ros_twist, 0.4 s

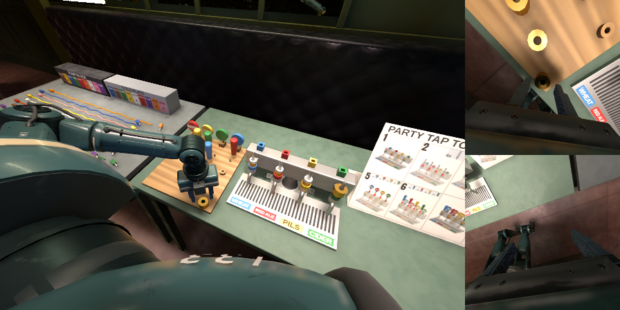R 309 -368 384, 0 0 -100, 0 -100 0, 110. L 332 302 61, 0 0 -100, 70 -71 0, 47. Base. Head 32 45. Camera 99 43 587, 60 37 -71, 52 -85 0

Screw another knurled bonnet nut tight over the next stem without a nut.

right_twist: {linear: {x: 0.000, y: 0.000, z: 0.000}, angular: {x: 0.00, y: 0.00, z: 0.00}}
right_gripper: {position: 0.110}
left_twist: {linear: {x: -0.001, y: 0.000, z: -0.066}, angular: {x: 0.00, y: 0.00, z: 0.00}}
left_gripper: {position: 0.047}
cmd_vel: {linear: {x: 0.000, y: 0.000}, angular: {z: 0.000}}
head: {pan: 0.00, tilt: 0.00}
